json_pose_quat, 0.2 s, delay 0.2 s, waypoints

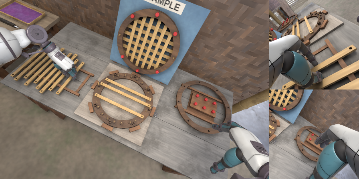R 554 -359 277, 0 0 -100, 100 0 0, 119, tips 21 -14 152, 30 130 154, 6 130 155. L 693 370 26, 0 -8 -100, 4 100 -8, 5, tips 29 -40 153, 30 -81 155, 7 -50 80. Base. Camera 386 -57 729, 48 7 -87, 37 -92 13
{"right": {"position": [0.554, -0.359, 0.277], "rotation": [0.000, -0.707, -0.707, 0.000], "gripper": 0.119, "thumb": [0.021, -0.014, 0.152], "index": [0.030, 0.130, 0.154], "middle": [0.006, 0.130, 0.155]}, "left": {"position": [0.693, 0.370, 0.026], "rotation": [0.001, -0.018, -0.999, 0.042], "gripper": 0.005, "thumb": [0.029, -0.040, 0.153], "index": [0.030, -0.081, 0.155], "middle": [0.007, -0.050, 0.080]}, "base": [0.000, 0.000, 0.000]}

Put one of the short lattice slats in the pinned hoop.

{"left": {"gripper": 0.000, "thumb": [0.028, -0.050, 0.154], "index": [0.030, -0.072, 0.155], "middle": [0.007, -0.050, 0.081]}}
